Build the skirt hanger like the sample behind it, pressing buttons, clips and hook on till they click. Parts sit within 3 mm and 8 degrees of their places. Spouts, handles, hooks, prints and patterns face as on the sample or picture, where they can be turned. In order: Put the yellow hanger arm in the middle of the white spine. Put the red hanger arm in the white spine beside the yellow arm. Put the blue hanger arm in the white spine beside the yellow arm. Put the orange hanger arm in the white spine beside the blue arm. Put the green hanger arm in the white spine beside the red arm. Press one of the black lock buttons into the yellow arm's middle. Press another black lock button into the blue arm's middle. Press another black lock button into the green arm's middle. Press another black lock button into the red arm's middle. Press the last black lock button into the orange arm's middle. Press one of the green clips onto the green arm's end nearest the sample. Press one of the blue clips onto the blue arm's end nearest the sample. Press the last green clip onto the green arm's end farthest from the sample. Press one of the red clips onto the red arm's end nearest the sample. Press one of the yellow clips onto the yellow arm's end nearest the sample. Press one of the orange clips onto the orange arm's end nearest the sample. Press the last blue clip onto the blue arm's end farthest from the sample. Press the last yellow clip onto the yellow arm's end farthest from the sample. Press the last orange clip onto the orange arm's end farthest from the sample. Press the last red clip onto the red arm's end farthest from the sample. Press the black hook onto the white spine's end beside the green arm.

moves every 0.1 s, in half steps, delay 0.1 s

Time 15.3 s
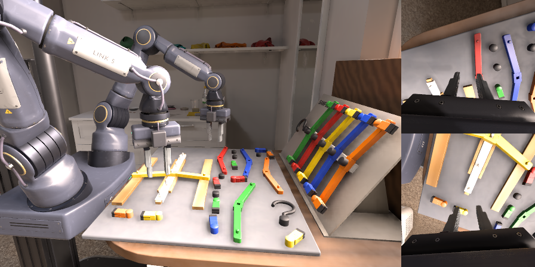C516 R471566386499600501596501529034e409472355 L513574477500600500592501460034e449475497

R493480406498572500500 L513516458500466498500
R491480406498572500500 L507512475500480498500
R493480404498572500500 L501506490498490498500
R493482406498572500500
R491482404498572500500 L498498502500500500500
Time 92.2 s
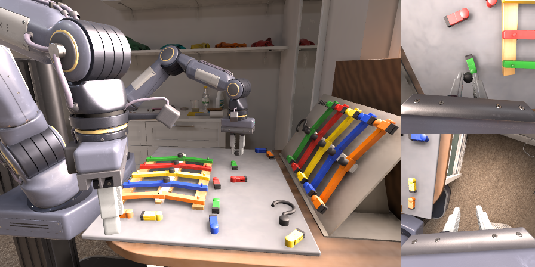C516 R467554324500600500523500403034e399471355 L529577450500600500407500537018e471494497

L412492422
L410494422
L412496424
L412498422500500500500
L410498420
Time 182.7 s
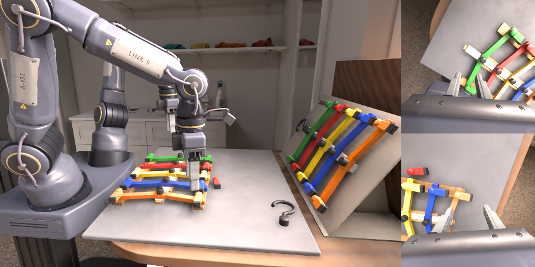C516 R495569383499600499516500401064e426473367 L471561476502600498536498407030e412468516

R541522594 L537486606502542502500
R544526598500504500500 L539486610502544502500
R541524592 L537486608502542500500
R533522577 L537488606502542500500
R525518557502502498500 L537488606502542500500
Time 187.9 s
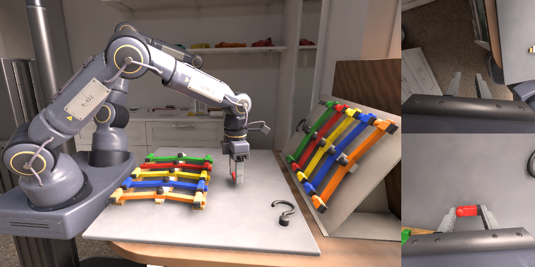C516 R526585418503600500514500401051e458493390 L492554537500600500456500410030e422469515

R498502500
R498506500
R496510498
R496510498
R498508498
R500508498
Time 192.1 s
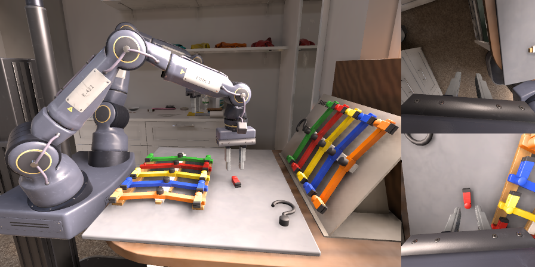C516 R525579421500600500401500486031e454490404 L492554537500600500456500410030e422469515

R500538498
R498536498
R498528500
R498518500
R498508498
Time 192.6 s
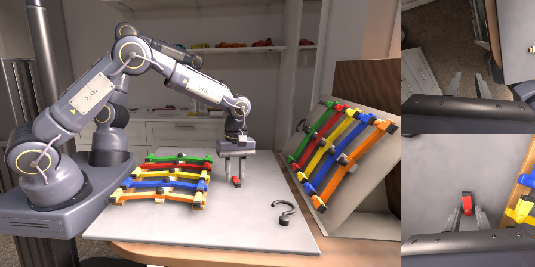C516 R525588422500600500401500486031e457493405 L492554537500600500456500410030e422469515

hold
hold
R498498498500500500469
hold
hold
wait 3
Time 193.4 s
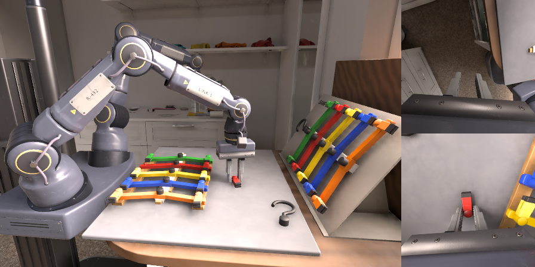C516 R525589421500600500401500486018e457494405 L492554537500600500456500410030e422469515

R498496498
R498486498
R496472500
R484462504
R467458508500502500500
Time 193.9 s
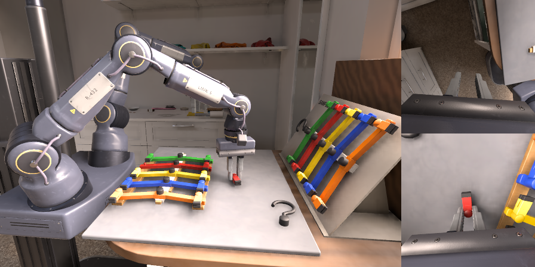C516 R525586422500600500401500486017e456492405 L493554537500600500456500410030e422469515

R441460515500506500500
R418466522500508500500
R404472525500510500500
R399478528500510502500
R397484528500510502500
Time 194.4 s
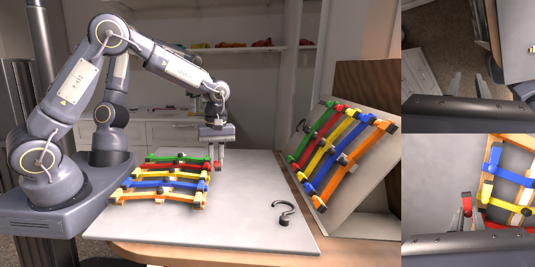C516 R508576427500600500400500491017e442480405 L492554537500600500456500410030e422469515

R399490528500510500500e437464491
R397492528500510500500
R395494528500510502500
R399498530500510502500
R397500530500510500500
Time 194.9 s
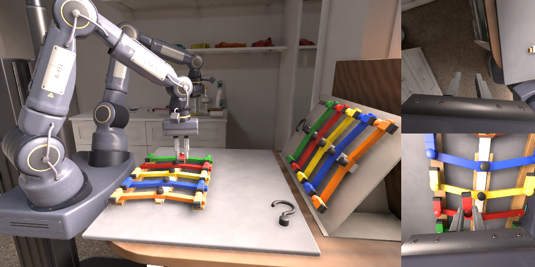C516 R480574435500600500400500501017e424470404 L492554537500600500456500410030e422469515

R399504528500510500500
R402508526500508500500
R420512521500508502500
R434514518500506502500
R457514511
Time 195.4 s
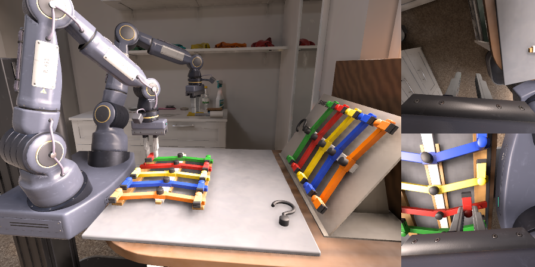C516 R454576443500600500400500509017e410466403 L492554537500600500456500410030e422469515

R476512505502502500500
R490508501
R496502498500500500500
hold
hold
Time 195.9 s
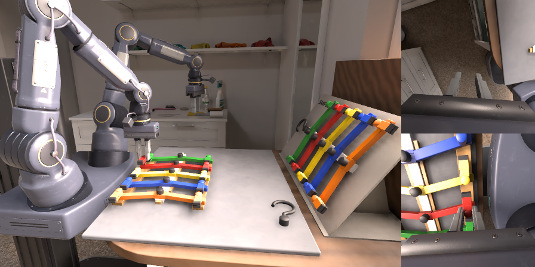C516 R448579444500600500401500512017e408466405 L493554537500600500456500410030e422469515

hold
R500504500
R500508500502500498500
R498510500
R498510498
R498508498
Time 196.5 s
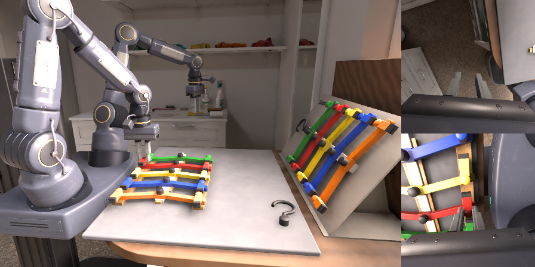C516 R448580445501600501401500511017e408466406 L492554537500600500456500410030e422469515

R498504500
hold
R500500496
R499500494
R495500495
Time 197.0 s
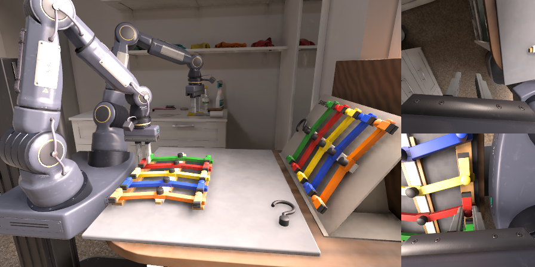C516 R449582445500600501401500511017e409466407 L492554537500600500456500410030e422469515

hold
R496500502
R498502502
R500506500
R500508496
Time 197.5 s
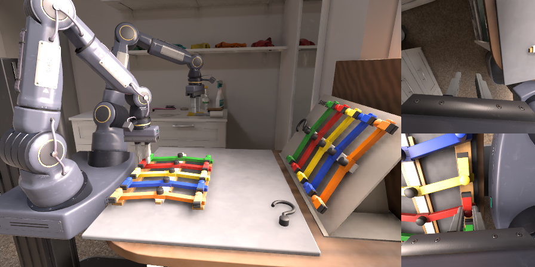C516 R448582445501600501401500511017e409467407 L492554537500600500456500410030e422469515

R498510496
R498510498
R498514498
R498518498
R498520498
hold
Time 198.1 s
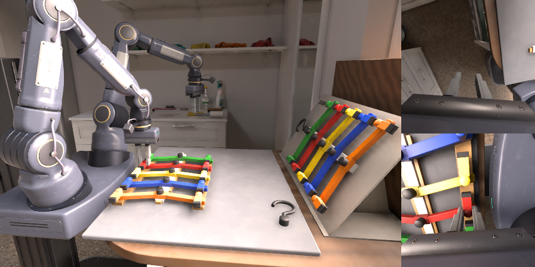C516 R448583445500600501401500511017e410467408 L492554537500600500456500410030e422469515

hold
R498510498
R498502498500500500514
R498500498
hold
hold
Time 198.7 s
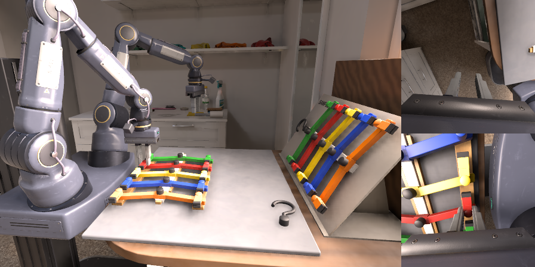C516 R448583445500600500401500511017e410467408 L492555537500600500456500410030e422469515

hold
R498498498
R498496498
R500484498
R502470496
R513460486 L498498498
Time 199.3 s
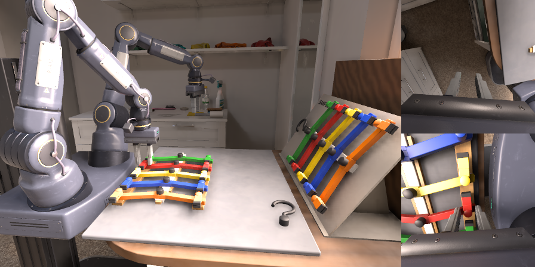C516 R449582445500600500401500511031e409467407 L493554537500600500456500410030e422469515

R527460475500502500503
R551466458500504500500
R572472441500504500500
R585478434500504500500
R588484429500504500500
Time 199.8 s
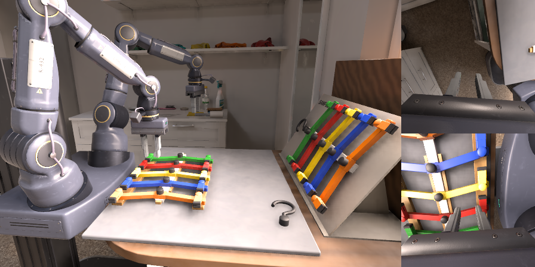C516 R459573436500600501401500514031e410465399 L493554537500600500456500410030e422469515

R588488427500504500500
R588492427500504500500
R588496429498504498500
R590496429498504498500
R587498431500504498500
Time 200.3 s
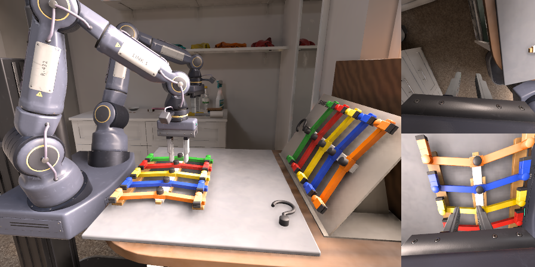C516 R484570417500600500402500517034e422468395 L493554537500600500456500410030e422469515

R588500427500504500500
R588502429500504500500
R590504427500504498500
R588504429500504498500
R588506429500504498500
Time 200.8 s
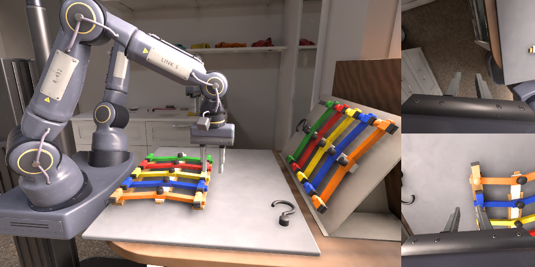C516 R509570398499600500402499521034e439476393 L493554537500600500456500410030e422469515

R589508431500504498500
R587510431500506500500
R586514429
R583516434500504498500
R570516445
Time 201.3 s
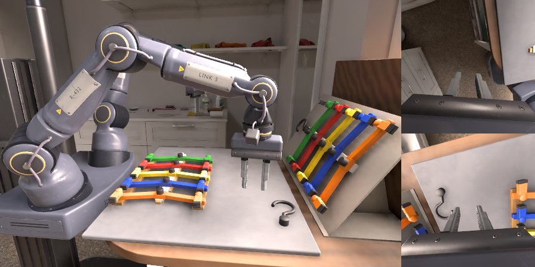C516 R533573379499600500403499525034e459493387 L493554537500600500456500410030e422469515

R555518455500502498500
R535516472500502498500
R516514486
R505508495
hold
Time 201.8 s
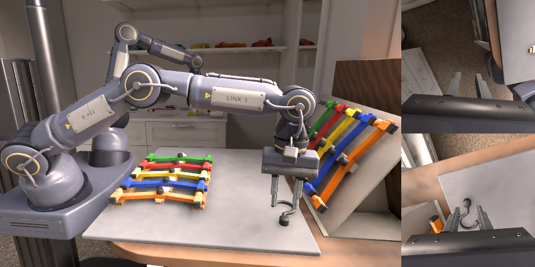C516 R546578369499600500404499527034e470510382 L493554537500600500456500410030e422469515

hold
R498498498
R498500498
R498514498500502500500
R498530498500504500500
R498538498500504500500
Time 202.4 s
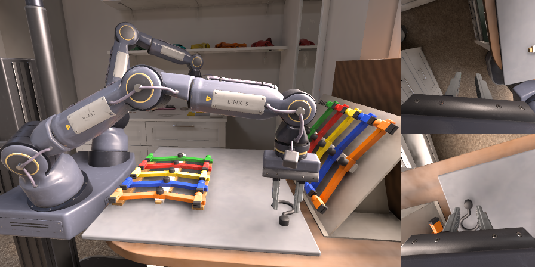C516 R547581368500600500404500528034e470511381 L492554537500600500456500410030e422469515

R498534498
R496526500
R498520500500500498466
R498510500
R498502498500500500500
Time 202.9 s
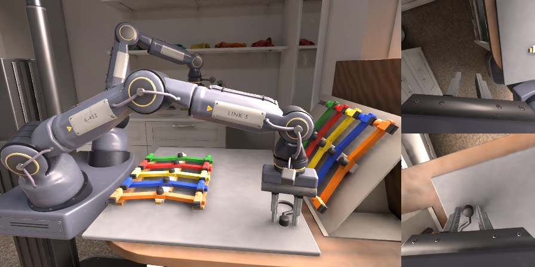C516 R547589368500600500404500529034e471513382 L493554537500600500456500410030e422469515

hold
hold
hold
R498496500
R498486500
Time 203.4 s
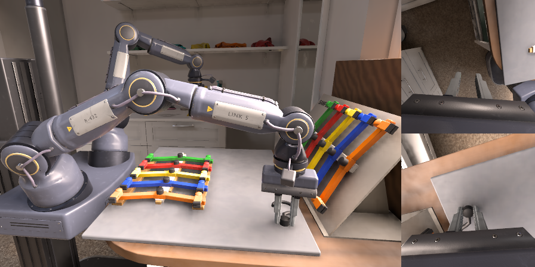C516 R547589368500600500404500529021e471513382 L493554537500600500456500410030e422469515

R496472502
R486462516
R474460535500498500500
R461464559
R449472580500496500500
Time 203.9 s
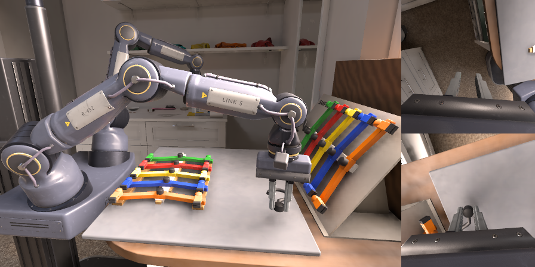C516 R543581374500600500404500529021e468507384 L493554537500600500456500410030e422469515

R440478592500496500500
R437482596500496500500
R437488596500494500500
R437490596500494502500
R437492596500496502500
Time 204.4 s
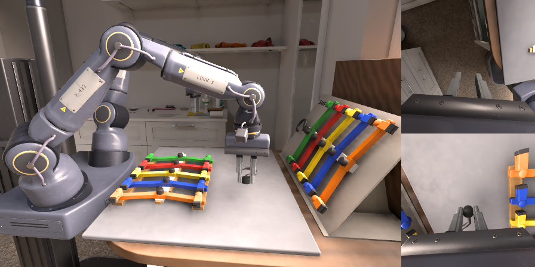C516 R527577399501600499403501524021e455490396 L492554537500600500456500410030e422469515

R437494598502496500500
R437496598502496500500
R437496596500496500500
R437498596500494500500
R437500596
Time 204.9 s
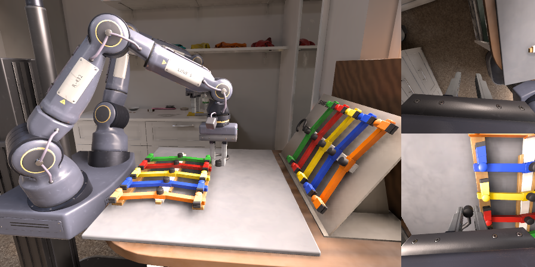C516 R511575426501600499402501520021e444482407 L493554537500600500456500410030e422469515

R435502598500496502500
R437502596500494502500
R437504598502494500500
R439506594502496500500
R439508594500496500500
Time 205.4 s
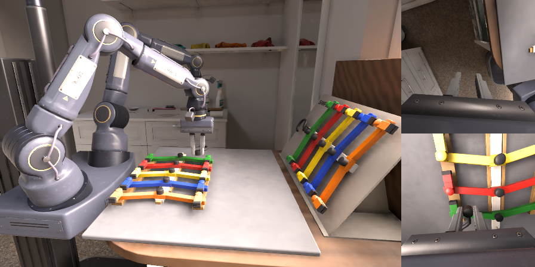C516 R494577453500600500401500516021e434479419 L493554537500600500456500410030e422469515

R442510589500496500500
R449512577500496500500
R459514559502496500500
R472514539
R486512520
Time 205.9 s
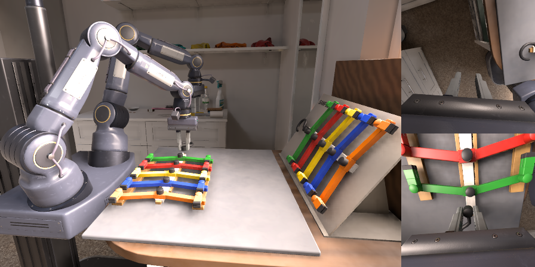C516 R481580473500600500401500512021e428482430 L492554537500600500456500410030e422469515

R493508509
hold
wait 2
R498500496
R500506496500502500500
R500508498
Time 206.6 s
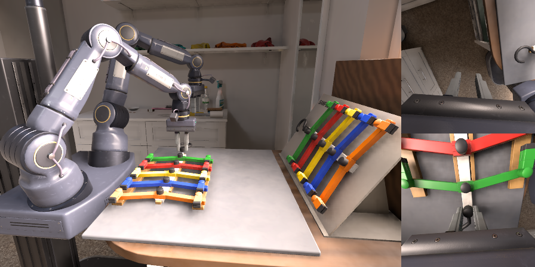C516 R480582475500600500401500512021e428483432 L493554537500600500456500410030e422469515

R500510498
R498508500
R498504500
hold
R500500498
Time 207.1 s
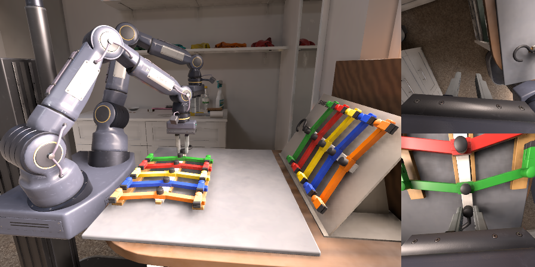C516 R480584475500600500401500513021e428484433 L493554537500600500456500410030e422469515

R500500496
R498500496
R496498496
R496498500
R496500502
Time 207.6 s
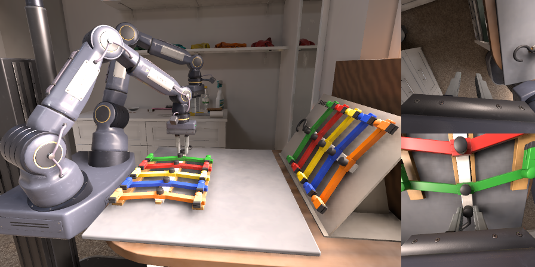C516 R480584475500600500401500513021e428484433 L493554537500600500456500410030e422469515

R498506500
R500508498
R500510498
R498510498
R498512498
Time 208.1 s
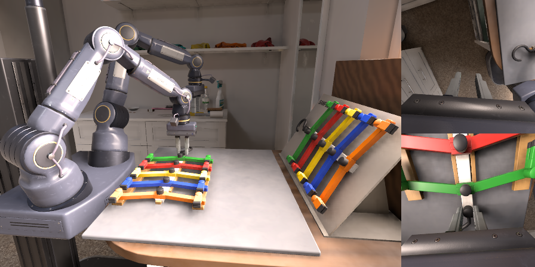C516 R480586475500600500401500513021e429485434 L492554537500600500456500410030e422469515

R498516498
R498522498
R498526498
R498528498
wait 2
R498514498
R498502498500500500513
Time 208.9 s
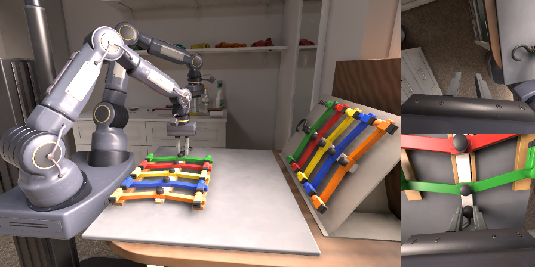C516 R480586475500600500401500513021e429485434 L492554537500600500456500410030e422469515

R498500498
hold
hold
R498496498
R498484498
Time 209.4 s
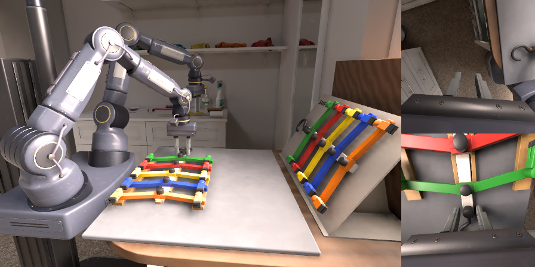C516 R480586475500600500401500513034e429485434 L493554537500600500456500410030e422469515

R498476498
R498474498
R498478498498500500500
hold
hold
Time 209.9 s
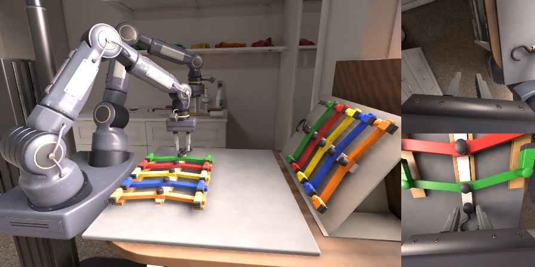C516 R480581475500600500401500513034e427483432 L493554537500600500456500410030e422469515

hold
R500498498500500500466
hold
hold
hold
hold
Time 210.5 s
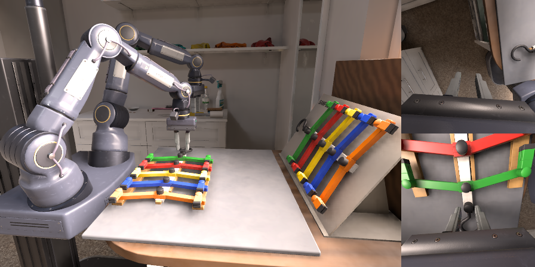C516 R480581475500600499401500513021e427483433 L493554537500600500456500410030e422469515

hold
hold
hold
R498502498
R498508498
R498512498
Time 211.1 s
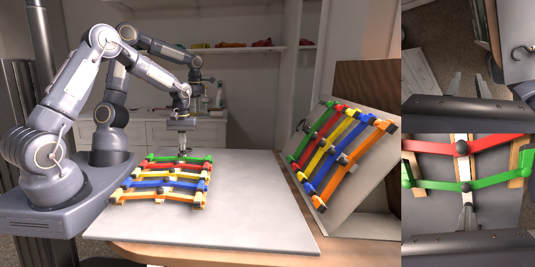C516 R480581475500600500401500513000e427483433 L493554537500600500456500410030e422469515

R498512498
R498518498
R498532498
R498540498
hold
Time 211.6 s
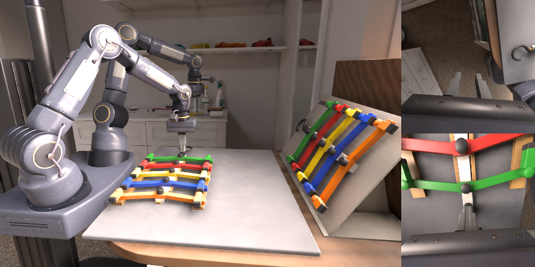C516 R480583475501600500401501513000e428484433 L492554537500600500455500410030e422469515

hold
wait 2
R498518498
R498502498
R498494498
R498488500
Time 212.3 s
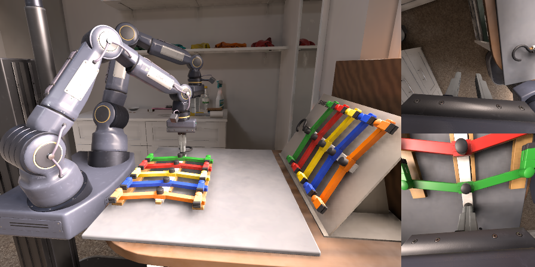C516 R480583475500600499401500513000e428484433 L492555537500600500456500410030e422469515

R496476498
R497466494502500500540
R498458480502500500540
R495456460500500500540
R492456432500500500540
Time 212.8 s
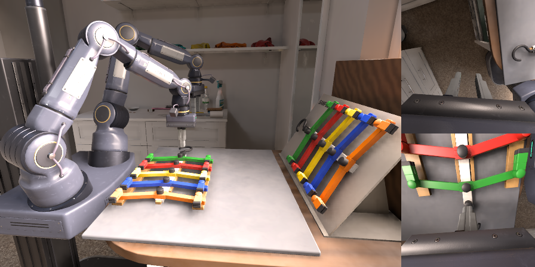C516 R480576474500600500401500513002e426481430 L493554537500600500456500410030e422469515

R489460409500500500540
R489468393500500500529
R488472385
R489478387
R488480385
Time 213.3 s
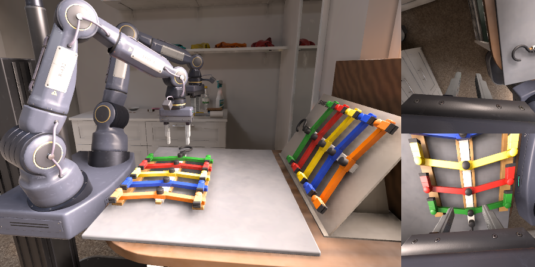C516 R478566449500600501401500513060e420470412 L493554537500600500456500410030e422469515

R488484385
R488484385
R488486381
R488486383
R488488383
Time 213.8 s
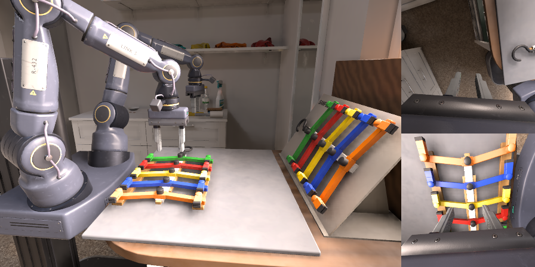C516 R475562418500600501401500513060e412465391 L493554537500600500456500410030e422469515

R488488381
R488490385
R490490382
R488492385
R489492389
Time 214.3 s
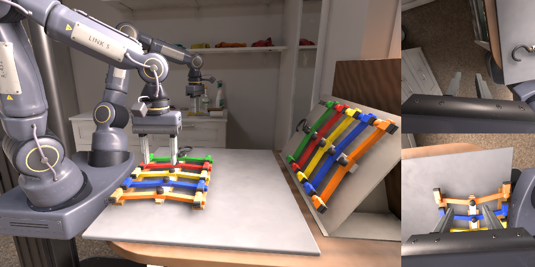C516 R472559387500600501401500513060e403466373 L492554537500600500456500410030e422469515

R491494402
R493494424
R494496448
R496498468
R498498484
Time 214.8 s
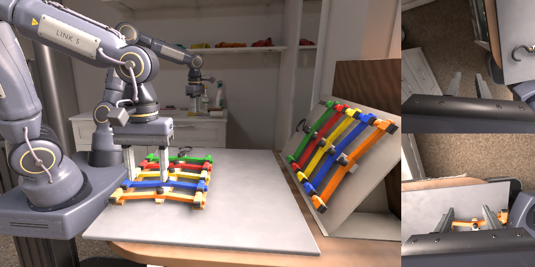C516 R470558363500600500401500513060e399467367 L492554537500600500456500410030e422469515

hold
hold
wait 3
R498500502
hold
hold
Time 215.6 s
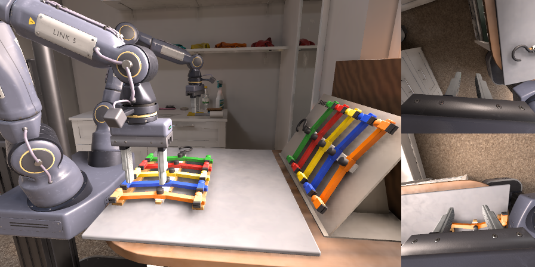C516 R470558362500600500401500513060e399467367 L492554537500600500456500410030e422469515

hold
hold
hold
hold
hold
